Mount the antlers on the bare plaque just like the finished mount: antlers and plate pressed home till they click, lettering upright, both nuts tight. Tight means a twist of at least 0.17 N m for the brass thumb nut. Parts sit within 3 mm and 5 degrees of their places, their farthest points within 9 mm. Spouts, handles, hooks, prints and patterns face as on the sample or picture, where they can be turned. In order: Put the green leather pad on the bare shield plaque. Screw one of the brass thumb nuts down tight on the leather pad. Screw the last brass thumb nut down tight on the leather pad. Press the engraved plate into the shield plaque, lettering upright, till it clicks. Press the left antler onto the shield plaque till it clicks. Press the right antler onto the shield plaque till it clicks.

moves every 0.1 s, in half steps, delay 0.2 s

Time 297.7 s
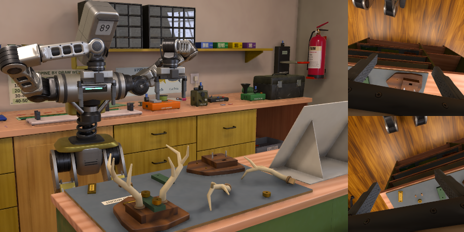C510 R429550604500600500590500543110e361506583 L497549652500600500590500543110e517500721

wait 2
L503500500499496501500
L507500501497488503500
L510500501496482504500
L514500499495474506500
L518500500494468510500e504520520
L521500500492462512500e504526525
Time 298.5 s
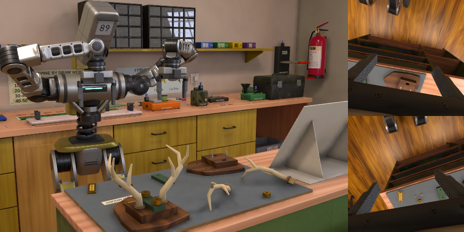C510 R429550604500600500590500543110e361506583 L500549652496600496581506558110e518503723

L523504501492456515500e507534525
L525506498494452519500e510540525
L525508496493448523500e511546521
L524512494494444524500e511550521
L522516490496442529500e512554513
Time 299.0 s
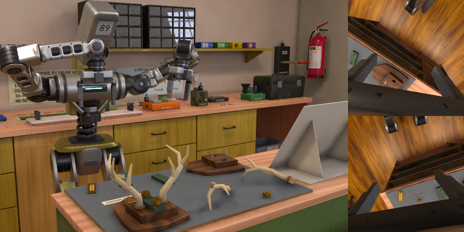C510 R429550604500600500590500543110e361507583 L507551651482597484545522586110e520513730

L519520485499442534500e516560506
L514524481504442535500e518566497
L511526475507442538500e518564489
L505528467511444539500e519562479
L496528459515446540500
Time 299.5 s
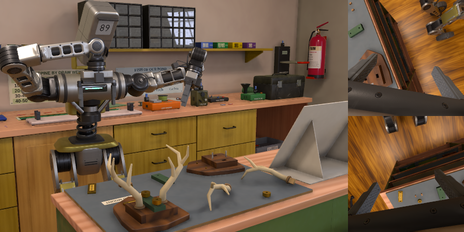C510 R429550604500600500590500543110e361506583 L511556647465589472490526596110e524529730

Re500502500 L489530453521450543500e519558458
L481528446525454541500e521554446
L472526438531456538500e520544435
L465526437536460532500e517532430
L461520436538464526500e514520424
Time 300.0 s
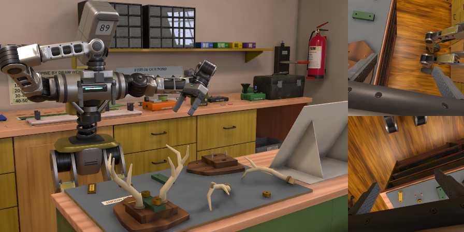C510 R429550604500600500590500543110e361507583 L506565631445578471441488580110e530544718

L455518436540464522500e509510423
L454516438541466515500e506498420
L455514442544466507500e503484418
L457512446544466502500e499474422
L459510450542466495500e494466422
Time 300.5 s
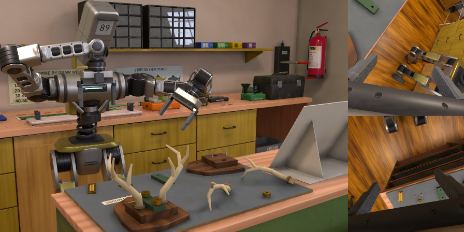C510 R429550604500600500590500543110e361507583 L495569616441579482425455549110e532545695

Re499498499 L465508455540466488500e490458427
L473506461537464482500e485450433
L481506464533462478500e482448444
L491502468527460476500e478442449
L498498472523460475500e476440458
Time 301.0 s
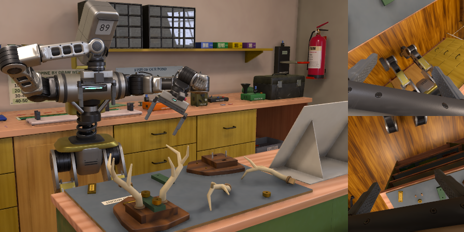C510 R429550604500600500590500543110e361507583 L486571604456590495410456503110e529533675

L506496476518462473500e475442465
L511494478514464472500e474446469
L516492479511464472500e474452475
L517490483508466475500e475454480
L519488487506470478500e476458484
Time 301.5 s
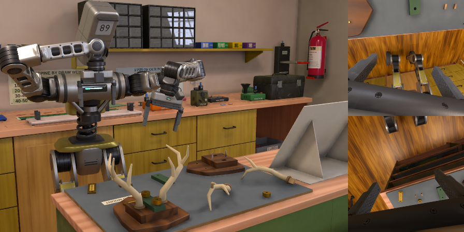C510 R429550604500600500590500543110e361507583 L488570597481598500408482464110e522518666

L518486489503476481500e480464490
L516488490500480484500e483472493
L514490493501484487500e486478495
L508494497499488492500
L504496498500494494500
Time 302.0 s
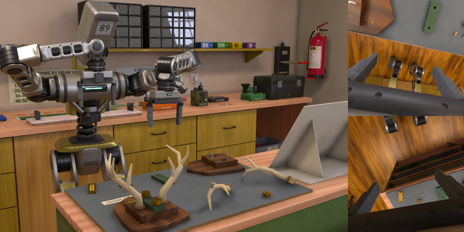C510 R429550604500600500590500543110e361507583 L493567594499600500418499443110e516509663

hold
L500500500500500500500
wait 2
L499514486500500500460
L498528466500500500460
L495548442500500500465
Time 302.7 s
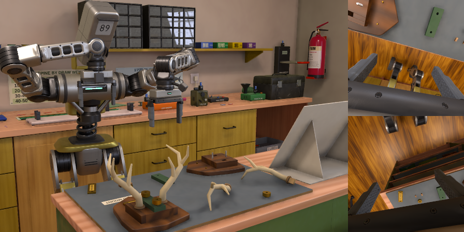C510 R429550604500600500590500543110e361507583 L493567593500600500419500442092e515509662

L495562424
L493572414
L493576411
L493576417
L494574428
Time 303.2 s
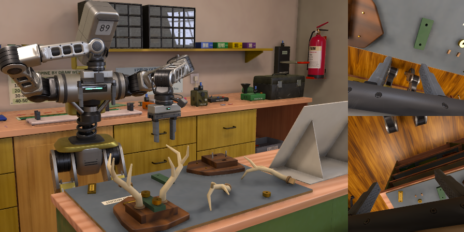C510 R429550604500600500590500543110e361507583 L492584573500600501419500442057e504520643

L497562458
L499546486
L501522499
L501506499
L501500499
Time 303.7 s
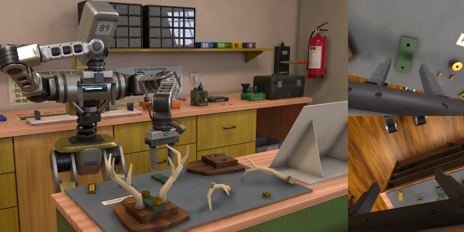C510 R429550604500600500590500543110e361507583 L491598563500600500419500442057e495532634

hold
L500502500
L499514501
L499528504
L500534503501502501500
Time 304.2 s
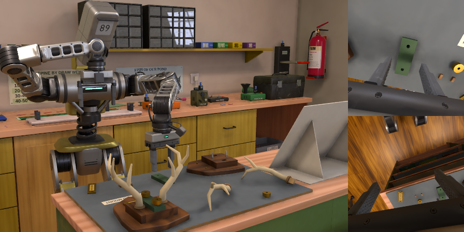C510 R429550604500600500590500543110e361507583 L491600563500600500419500442057e495532634

L500536503
L499532501500500500500
L500524500
L499514499
hold
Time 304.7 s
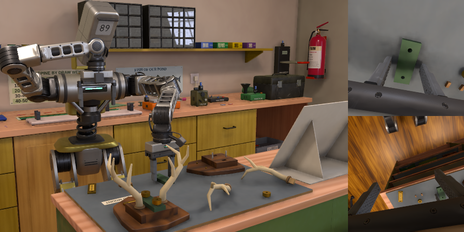C510 R429550604500600500590500543110e361507583 L491609564500600500419500442057e495537634

hold
hold
L500500500500500500460
L500500500500500500460
L500500500500500500460
L500500500500500500490
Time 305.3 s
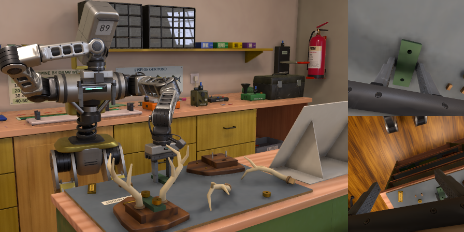C510 R429550604500600500590500543110e361507583 L491609564500600500419500442034e495538633

L500500500500500500490
L500500500500500500490
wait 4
L501480501
L504456504500506500500
L519430514500526500500
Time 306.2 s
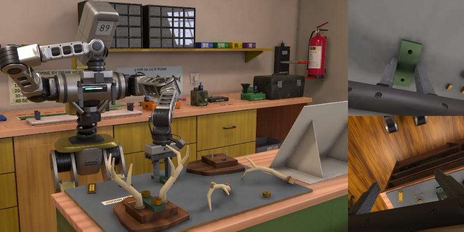C510 R429550604500600500590500543110e361507583 L491608564500600500418500442034e495537634

L539416529500548500500
L558418540500566500500
L567432548500576500500e553458552
L577458555500582500500e554472556
L585482561500584500500
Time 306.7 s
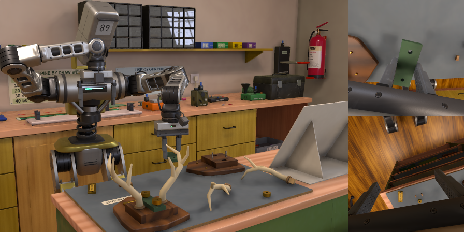C510 R429550604500600500590500543110e361507583 L505586573500600499400500494034e507525644

L589496563503584500500
L590500564501584499500
L592502565500582500500
L595504568500580500500
L590510564501570499500
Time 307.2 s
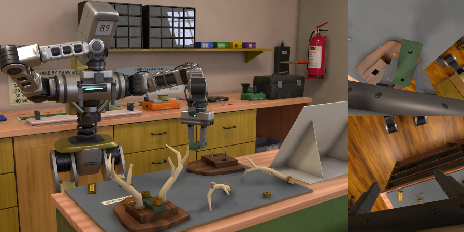C510 R429550604500600500590500543110e361507583 L529585591500600500425500567034e521525661

L580516557501558499500
L550526537501538499500
L521530516500518500500
L504520504
L503506500500502500500
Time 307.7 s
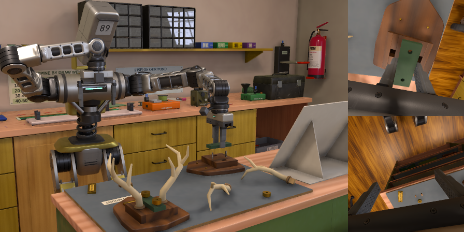C510 R429550604500600500590500543110e361507583 L544591602500600500455500589034e527529671

hold
L499500499
hold
L499502499
L499504499
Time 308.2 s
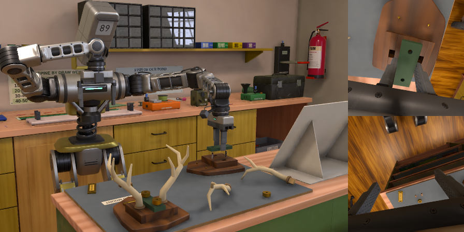C510 R429550604500600500590500543110e361507583 L544591602500600500456500590034e527529671

L499506499
L499508499
L500510500
L499510501
L499510501
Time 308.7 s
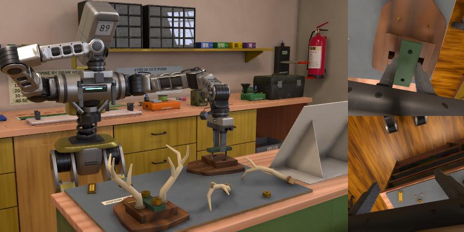C510 R429550604500600500590500543110e361507583 L544594601500600500456500590034e527530671

L500512500
L500514500500500500500
L499514499e499498499
L499514499
L499514499
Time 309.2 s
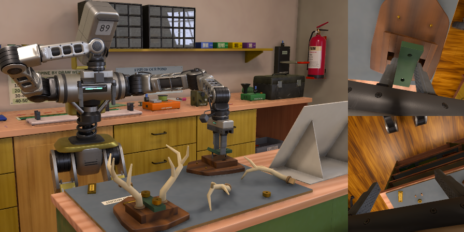C510 R429550604500600500590500543110e361507583 L544596602500600500456500590034e527531671

L499516499
L499514499
L499512499
L499512499
hold
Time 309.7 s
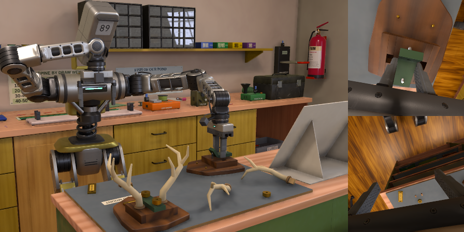C510 R429550604500600500590500543110e361507583 L544599602500600500456500590034e527531671

hold
hold
L500500500500500500500
hold
hold
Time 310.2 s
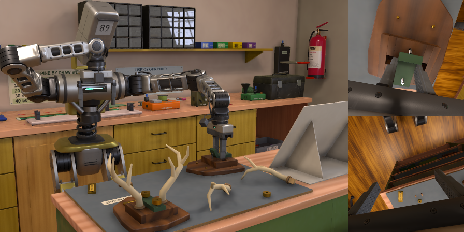C510 R429550604500600500590500543110e361507583 L544599601500600499456500590034e527532671

hold
L500500500
hold
hold
hold
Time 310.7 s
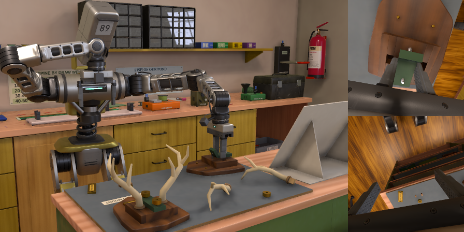C510 R429550604500600500590500543110e361507583 L544599601500600499456500590034e527532671

hold
L500502500500500500515
hold
hold
hold
hold
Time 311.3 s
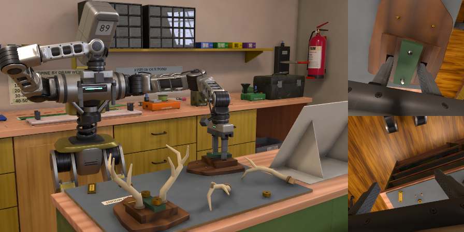C510 R429550604500600500590500543110e361507583 L544599601500600499456500590049e527532671

hold
L500482500501500499500
L503460503
L523432513
L550414525
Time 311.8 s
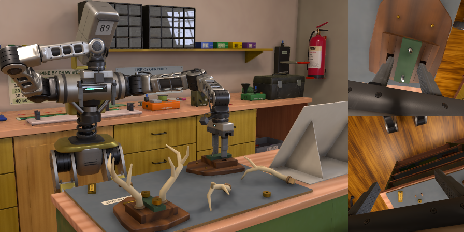C510 R429550604500600500590500543110e361507583 L545593602500600500456500590049e527530671

L566408531
L566414531
L551434524
L534456516
L516480509
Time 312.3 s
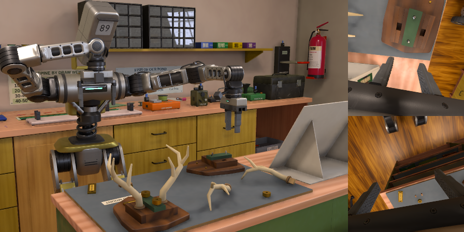C510 R429550604500600500590500543110e361507583 L559572609500600500456500590049e526523673

L506494502
hold
hold
B501500500
B508500500
B521500500
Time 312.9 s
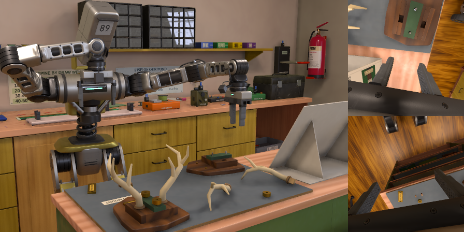C510 R429550604500600500590500543110e361507583 L561569610500600500456500590049e526522672

B535500500
B547500500
B555500500
B558500500
B557500501
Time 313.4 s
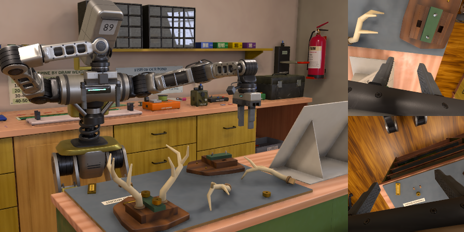C510 R438550586500600500590500543110e370507565 L570569592500600500456500590049e535522654

B552500501
B542500500
B529500500
B514500500
B503500496
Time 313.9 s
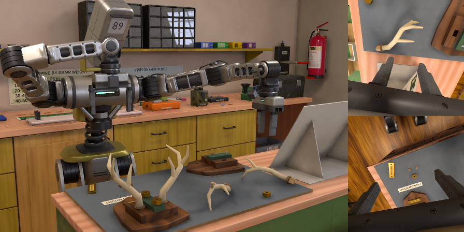C510 R450550562500600500590500543110e381507541 L582570568500600500456500590049e546522631

B498500485
B499500471
L498500496 B500500457
B501500446
R497500500 L497500498 B501500437
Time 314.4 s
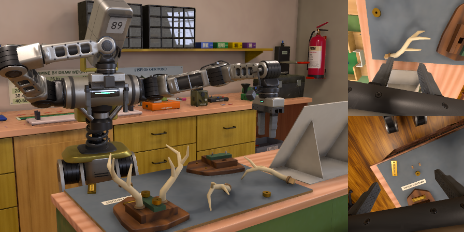C510 R443550560500600500593500536110e373507544 L575570555500600500463500593049e545522621

B500500431
R498500499 B500500428
B500500429
B500500433
B500500439
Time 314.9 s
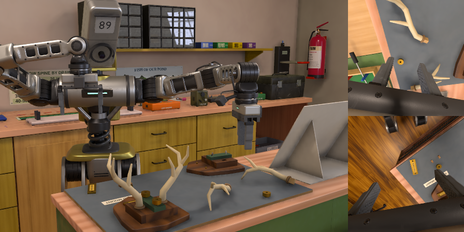C510 R420550558500600500599500511110e349507560 L547570519500600500488500599049e534522589

B500500448
B500500460
R502500500 L502500500 B500500474
B500500488
L504500501
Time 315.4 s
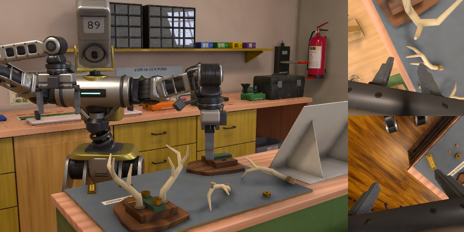C510 R405550560500600500600500492110e336507575 L522570498500600500507500600049e523522570

R502500498
hold
R500500500 L500500500
hold
hold
E501500
